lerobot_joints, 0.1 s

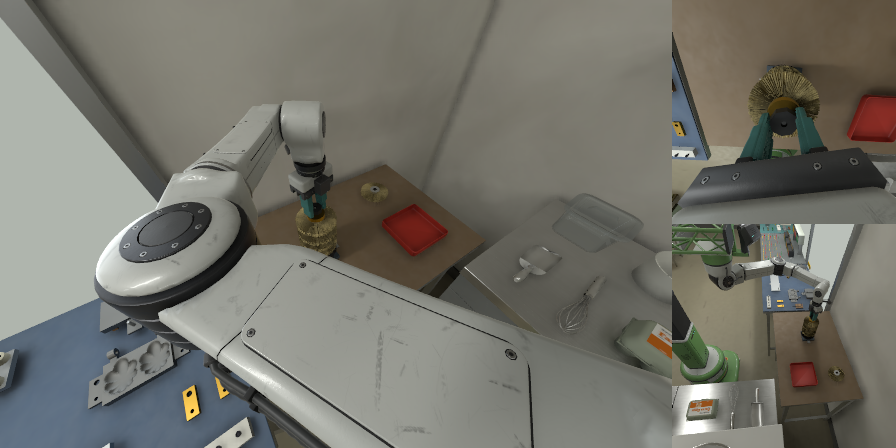R joints -39 83 94 74 -85 -84 129, 891 -10 226, 0 -1 -100, 28 -96 1, 34. Torso joints 583. Base. Head -31 50. Camera 508 156 650, 55 -33 -77, -52 -86 0
{"j1.pos": -39.0, "j2.pos": 83.3, "j3.pos": 94.4, "j4.pos": 73.7, "j5.pos": -85.1, "j6.pos": -83.7, "j7.pos": 128.7, "grip.pos": 36, "t1.pos": 582.8, "forward.pos": 0.0, "left.pos": 0.0, "turn_left.pos": 0.0, "pan.pos": -31.0, "tilt.pos": 50.0}

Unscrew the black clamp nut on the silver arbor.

{"j1.pos": -39.0, "j2.pos": 83.0, "j3.pos": 94.1, "j4.pos": 73.9, "j5.pos": -84.7, "j6.pos": -83.9, "j7.pos": 102.1, "grip.pos": 0, "t1.pos": 582.7, "forward.pos": 0.0, "left.pos": 0.0, "turn_left.pos": 0.0, "pan.pos": -31.0, "tilt.pos": 49.9}
